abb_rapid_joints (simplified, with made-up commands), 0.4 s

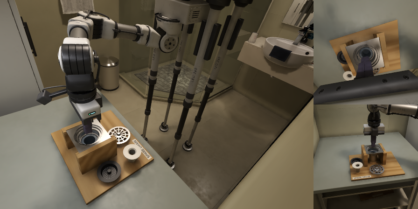R joints 23 101 -86 85 -80 94 70, 777 195 942, 2 0 -100, -14 -99 0, 0. Torso joints 579. Camera 927 562 1358, -61 -48 -63, -70 71 13
MoveAbsJ [23.4,100.9,-86.1,85.3,-80.4,94.2,70.5], v10, fine, tool0;
g_MoveTo 0.0;
Set_torso [578.6];

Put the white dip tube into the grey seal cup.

MoveAbsJ [20.1,107.4,-85.4,96.4,-85.4,92.2,86.8], v200, fine, tool0;
g_MoveTo 55.9;
